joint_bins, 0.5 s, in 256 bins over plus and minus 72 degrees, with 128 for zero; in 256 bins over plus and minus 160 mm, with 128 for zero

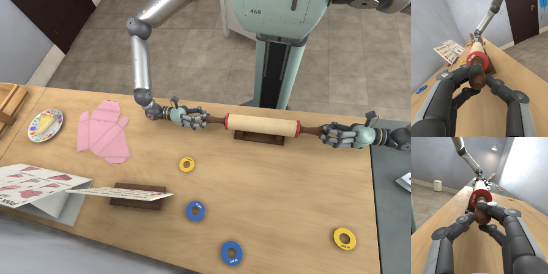R joints 47 58 -77 85 -40 68 92, 434 -152 80, -20 98 -1, 92 20 33, 28, tips 0 -17 144, 23 3 142, 0 29 149, -23 4 142. L joints -36 69 3 103 -37 62 81, 342 280 79, 21 -98 -5, -86 -16 -49, 29, tips 0 20 143, 23 -6 143, 0 -27 148, -23 -4 141. Torso joints 765. Base. Camera 776 148 806, -32 -32 -89, -42 89 -17

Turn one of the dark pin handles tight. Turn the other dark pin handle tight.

130 129 126 125 126 132 126 105 128 112 129 128 149 130 128 136 126 128 146 131 125 129 130 126 128 132 126 105 128 144 130 128 111 131 128 120 127 128 109 132 128 128 128 128
